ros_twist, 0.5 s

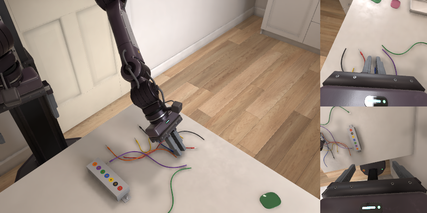R 440 -56 260, 0 0 -100, 0 -100 0, 110. L 570 286 19, 59 16 -79, 27 -96 0, 13. Camera 942 -73 697, -57 44 -69, 62 78 -1

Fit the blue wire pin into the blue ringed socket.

right_twist: {linear: {x: -0.001, y: 0.000, z: 0.000}, angular: {x: 0.00, y: 0.00, z: 0.00}}
right_gripper: {position: 0.110}
left_twist: {linear: {x: -0.006, y: -0.010, z: -0.006}, angular: {x: 0.00, y: 0.00, z: 0.00}}
left_gripper: {position: 0.013}
